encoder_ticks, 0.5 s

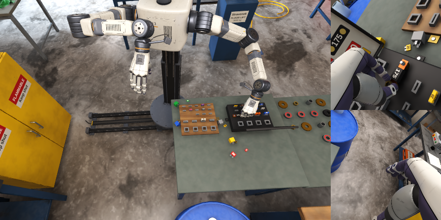R joints 113 18 -85 100 -103 93 -98, 521 18 1380, 0 0 -100, 100 0 0, 96, tips 15 -12 123, 21 106 124, 4 106 125, -13 107 122, -28 104 102. L joints -41 56 30 89 92 -47 -50, 343 574 955, 0 0 -100, -95 30 0, 0, tips 23 -36 123, 16 -60 124, 7 -44 66, -10 -41 58, -22 -41 53. Torso joints 892. Base. Camera 1008 240 2019, -48 -14 -86, -22 98 -4
3334,2250,1086,3191,877,3112,930,96,15,-12,123,21,106,124,4,106,125,-13,107,122,-28,104,102,1578,2681,2390,3066,3100,1516,1483,0,23,-36,123,16,-60,124,7,-44,66,-10,-41,58,-22,-41,53,892,0,0,2048

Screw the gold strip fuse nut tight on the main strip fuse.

3334,2249,1086,3189,877,3111,929,96,15,-12,123,21,106,124,4,106,125,-13,107,122,-28,104,102,1629,2525,2426,3220,2584,1483,2125,3,21,-35,123,15,-62,124,7,-44,66,-10,-41,58,-21,-41,53,892,0,0,2048
